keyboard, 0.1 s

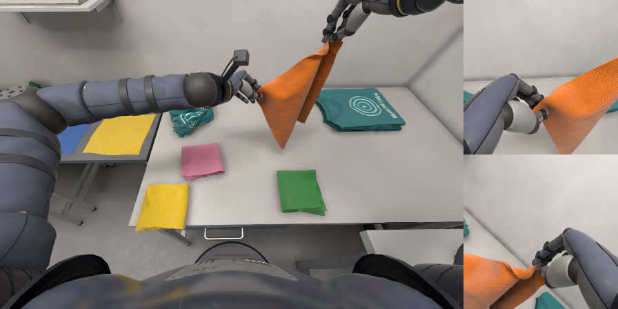R 233 179 449, -10 93 35, -26 -37 89, 0, tips 12 48 121, 22 54 125, 5 59 127, -12 49 122, -28 50 109. L 84 328 435, 74 66 10, 4 10 -99, 0, tips 18 -46 121, 21 -60 126, 5 -53 125, -12 -50 122, -28 -52 109. Base. Head 0 56. Camera 1428, 0 83 56, 100 0 0

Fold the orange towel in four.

R> d4 f4 s4 k1 L> a4 r3 s3 e1 j2
